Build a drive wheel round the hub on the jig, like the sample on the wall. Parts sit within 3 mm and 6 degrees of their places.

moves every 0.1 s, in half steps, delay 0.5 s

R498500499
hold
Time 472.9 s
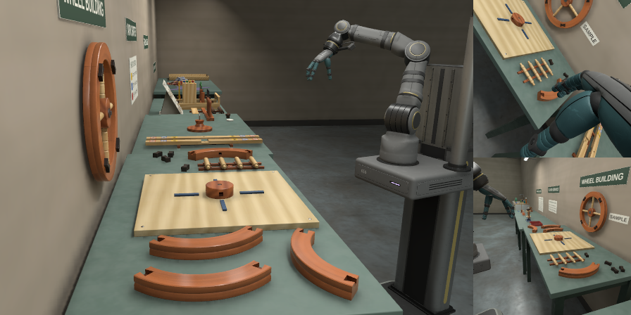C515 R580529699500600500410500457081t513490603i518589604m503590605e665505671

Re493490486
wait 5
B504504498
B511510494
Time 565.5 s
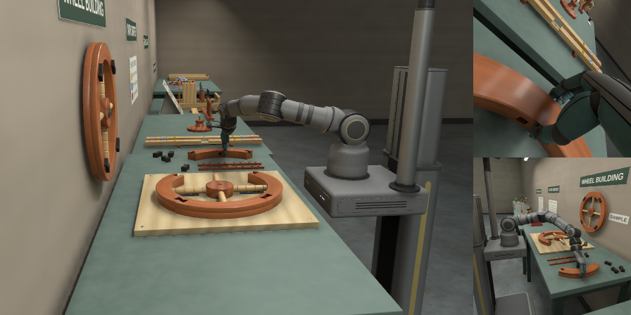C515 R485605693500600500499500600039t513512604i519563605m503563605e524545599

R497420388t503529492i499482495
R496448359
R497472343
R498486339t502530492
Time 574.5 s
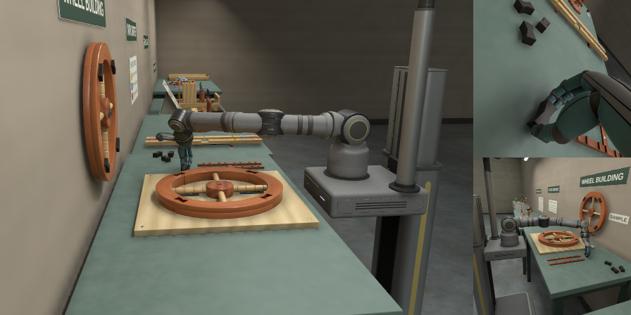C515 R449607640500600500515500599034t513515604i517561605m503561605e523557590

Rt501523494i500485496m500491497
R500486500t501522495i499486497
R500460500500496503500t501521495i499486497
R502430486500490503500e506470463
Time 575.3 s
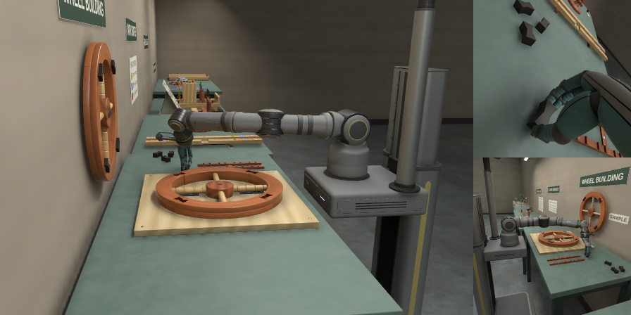C515 R449606640500600500515500599035t512514604i518561605m503561606e523557590

R515472346498456506500t503530491i499481495
R516488342496456505500e576478391
R516496339496456505500t503529492i499482495
R516498339496456505500t502528492
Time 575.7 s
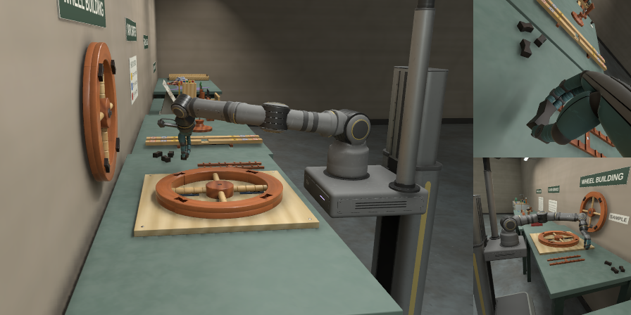C515 R449592632498600499503501600034t512514604i518561605m504561605e525551581

R515498340496456505500t502526493i499483495m500490497
R515498340495456503500t502525494i500484496
R515500340495456503500t502524494i500485496e563492452
R513500339495456503500m500491497
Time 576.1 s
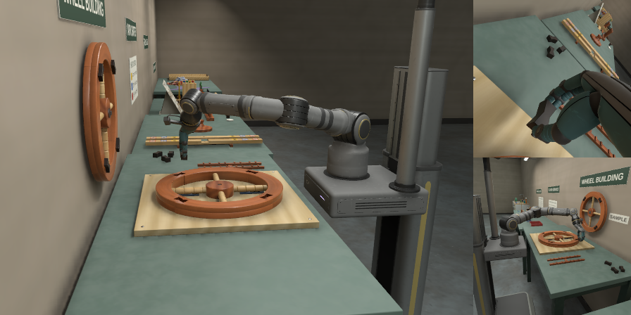C515 R452587607495600497478502598034t512514604i518561606m504561606e536544561

R513500339495456503500t502523494i499486496
R515500340495456503500
R515498340493456502500
R513500349493458502500t503526493i500484496e526502485
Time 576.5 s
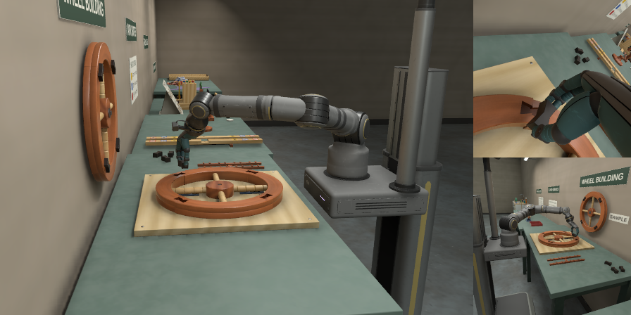C515 R454587580493600493454503589034t512514604i518561605m504561606e548541549

R512504362493462502500t503528492i500483495m500490497e516508488
R510514392493470502500
R505528427496478502500
R502532462
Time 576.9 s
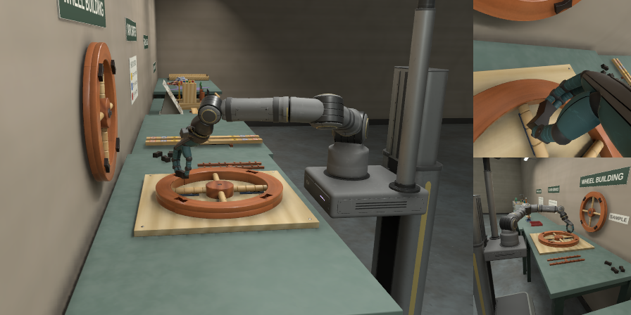C515 R457587553494599489433504575035t512514604i517561605m504561606e557540543

R500524484497494500500t503527493
hold
hold
Rt502526493i499484496
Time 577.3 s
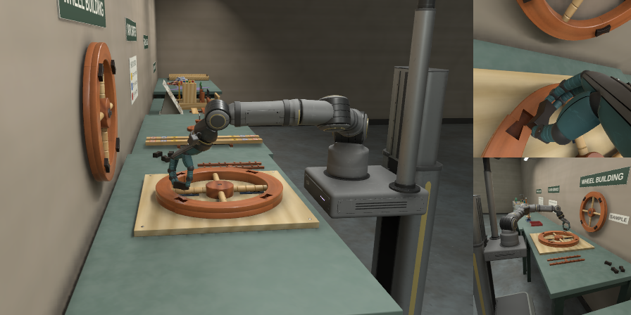C515 R459589531496599485420506559034t512514604i518561605m504561606e561541540

hold
Rt502525494i499485496m500491497
hold
hold
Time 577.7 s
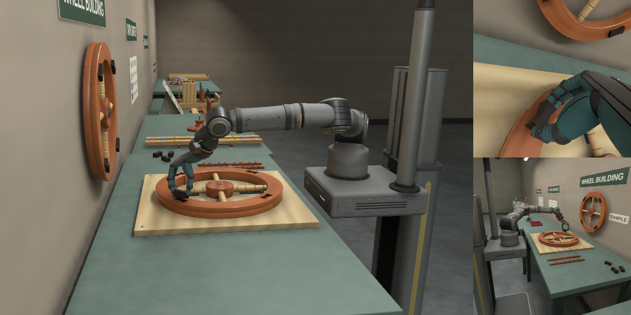C515 R459592528496599483417506556034t513514604i518560605m504561606e561542540

R499498504
hold
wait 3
R499500502
R497504503500500503500
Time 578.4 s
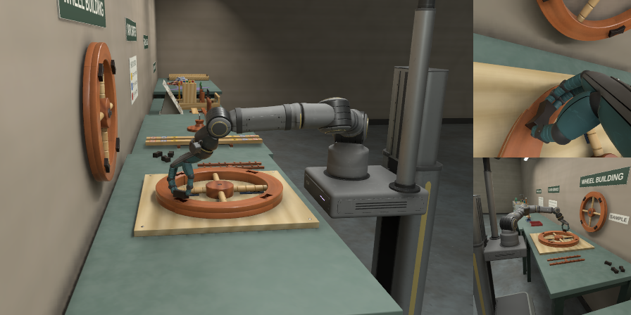C515 R459592528496599483417506556034t513514604i518561605m503561606e561542540

R497508503
R497510503
R499508502
R499504504
R499502504503500503500
R503502503508500509500
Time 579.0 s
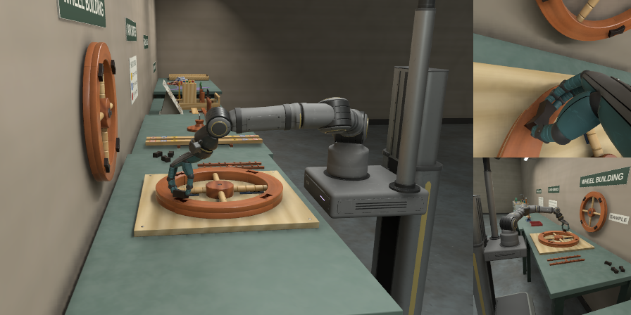C515 R459592528496599483417506556034t513514604i518561605m503561606e561542540

R505502504509500511500
R506502505
R505500507507500501500t502526493
R503500505510500495500
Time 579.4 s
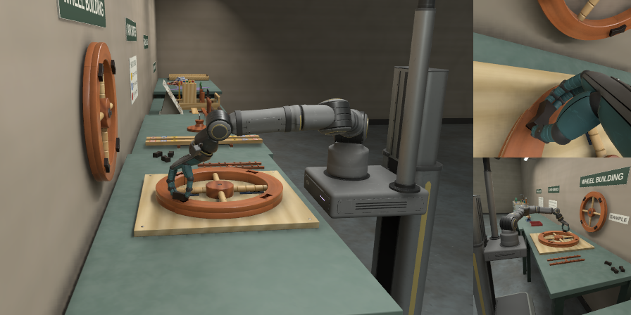C515 R459594528495598483417505556034t513514604i518561605m503561606e561543539

R500502500516500490500
R495504496520500486500t501528492i500483495m500490497
R494506495519500487500
R494508495512500489500
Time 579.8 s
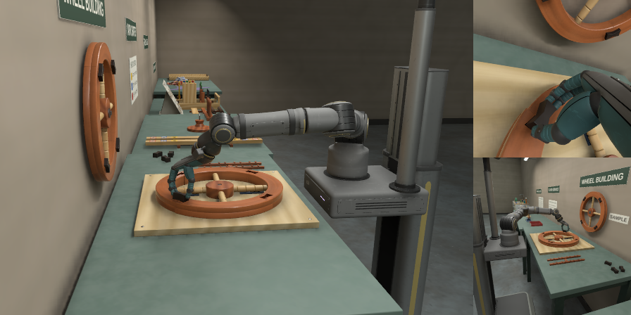C515 R459594529490599487417499556034t513514604i518561605m503561606e564544538

Rt501527493
R498504499501500498500
hold
hold
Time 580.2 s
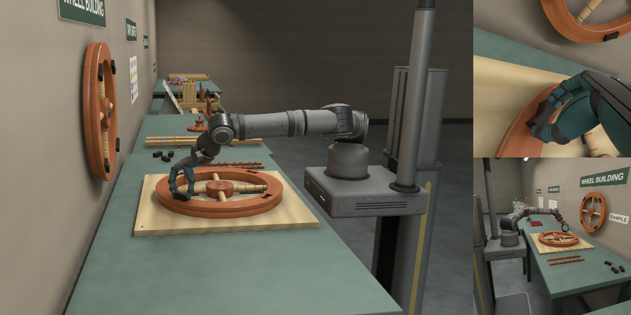C515 R459595529494600495417498556034t513514604i518561605m503561606e562546538

Rt502525493i499484495
hold
Rt501519496i499488497m500493498
Rt500507499i500496499m500498499
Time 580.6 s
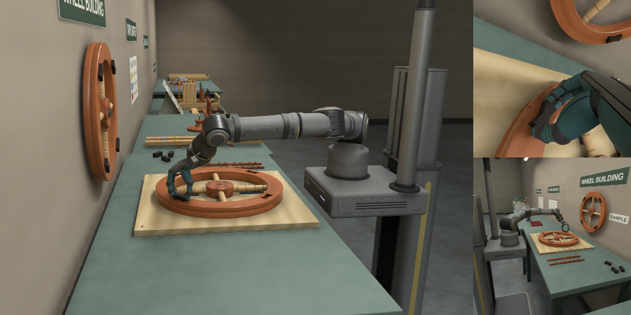C515 R459596528499600500417499556034t512514604i518561605m503561606e558548540

R499498502t500499500i501500500m500501500
Rt500499500i501501500m500501500
Rt500499500i500502500m500502500
Rt500498500i500502500m500502500
Rt500496500i500506500m500506500
Rt500492500i500510500m500510500
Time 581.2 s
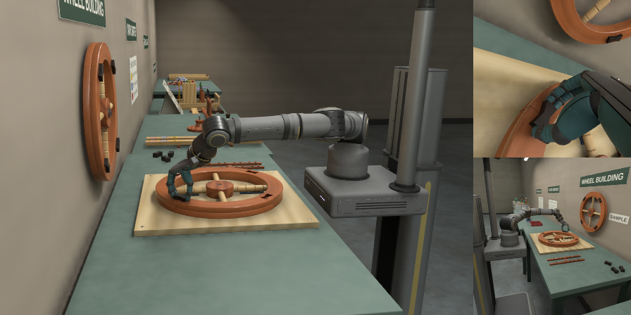C515 R459596528498600501417498556035t512513604i518561605m503561606e558548540

Rt501490500i500513500m500513500
Rt501493500
hold
Rt500499500
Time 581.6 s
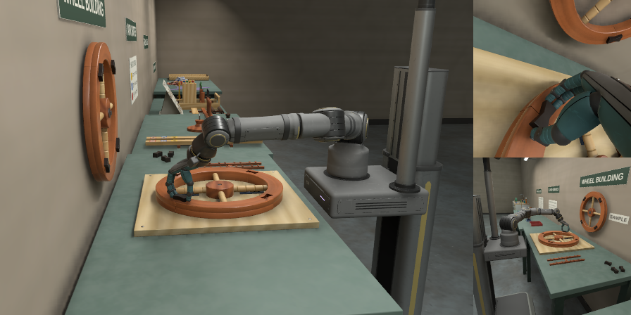C515 R459596528498600500417498556041t512511604i518564605m503564606e558548540

R500498503
R500486503
R500470503
R499458502
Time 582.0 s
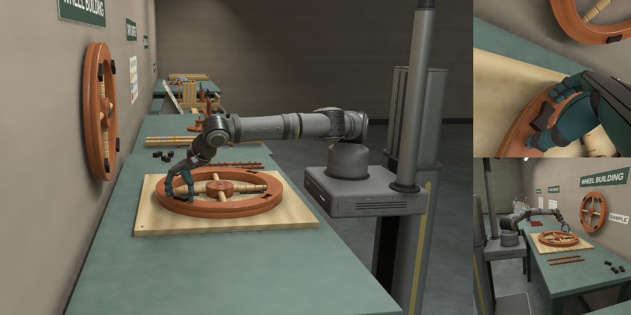C515 R459596528498600500417498556064t513501605i518577605m503577606e558548540

R499456502
R499468502
hold
hold
hold
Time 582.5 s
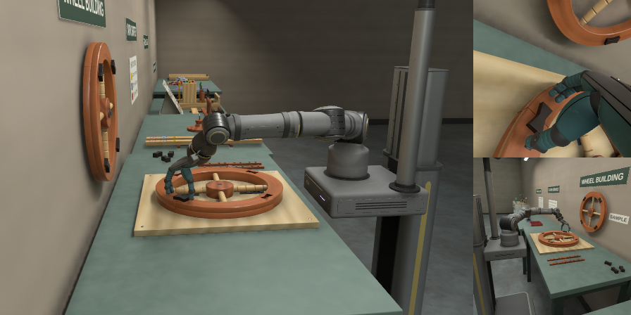C515 R459593528498600500417498556064t513501605i518578605m503578606e558548540

hold
B500497500
B500489500
B499476500
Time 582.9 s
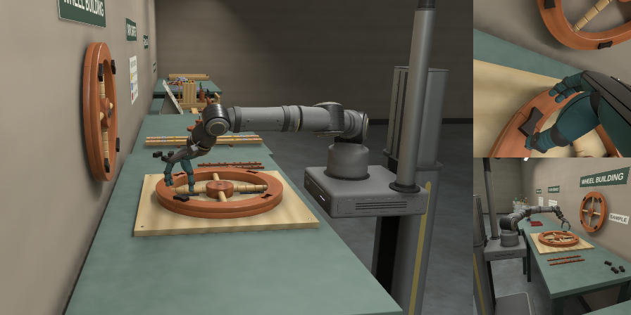C515 R459589528498600500417498556064t513501605i518578605m503578606e557545541

B499463501
B499452501
B499443501
B499436501
B499432501
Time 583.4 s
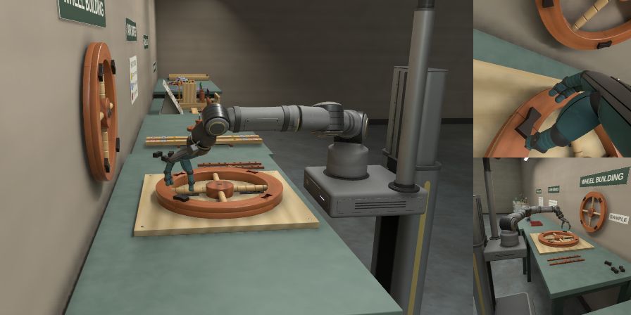C515 R458589530498600501417498556064t513501605i518578605m503578606e557545542

B499431501
B498433501
B499437501
B499444501
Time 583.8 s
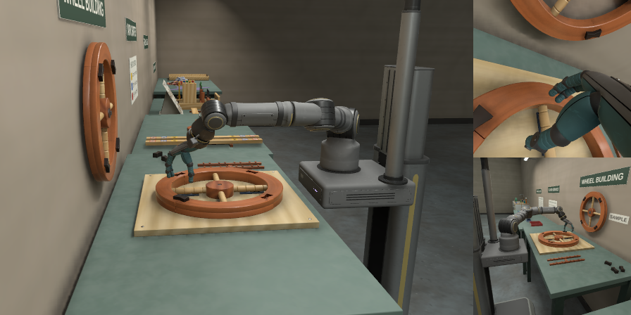C515 R456589550498600500417498556064t513501605i518578605m503578606e555545560

R500500500 B499454501
B499465501
B500477501
hold
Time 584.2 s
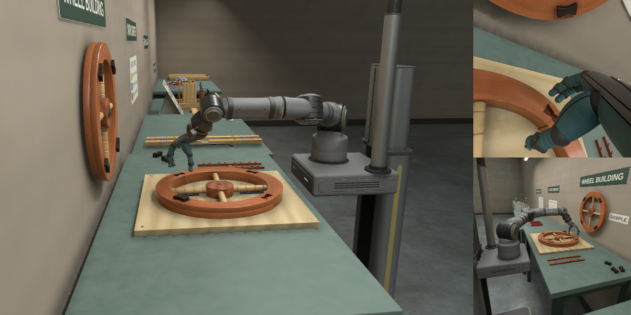C515 R453589578498600500417498555064t513501605i518578605m503578606e552545588

hold
hold
hold
hold
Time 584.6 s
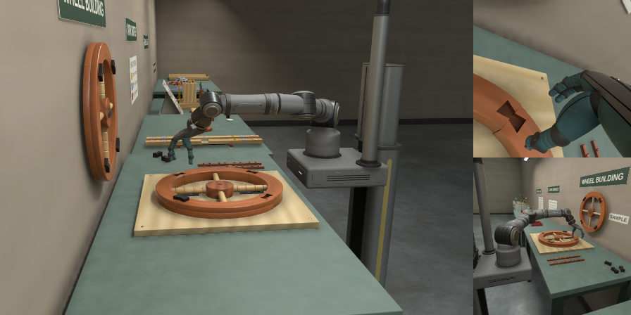C515 R451588595498600500417498555064t513501605i518578605m503578606e550545607

hold
hold
R492498527500502500500
R483498556500506500500
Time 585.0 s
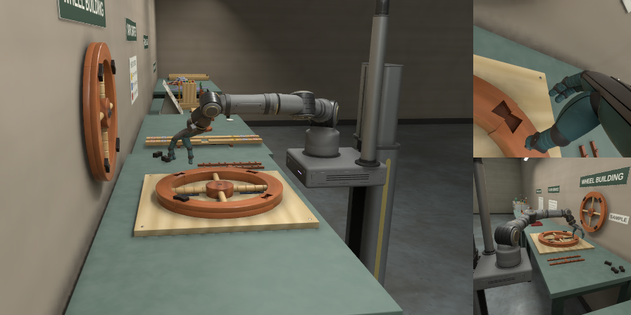C515 R451589595498600500417498555064t513501605i518578605m503578606e550545609

R469498593500510500500
R461500615500514500500
R455500633498516499500
R450500645498518499500e455496533
R449500652500518500500
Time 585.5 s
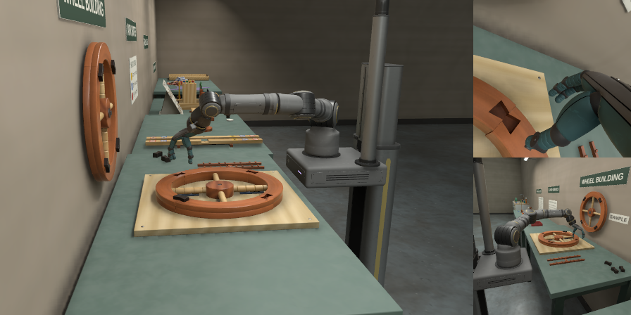C515 R451589597498600501417498555064t513501605i518578605m503578606e550545609

R449498655500520500500
R449500655500520500500
R449500655500520500500
R448508654500518500500
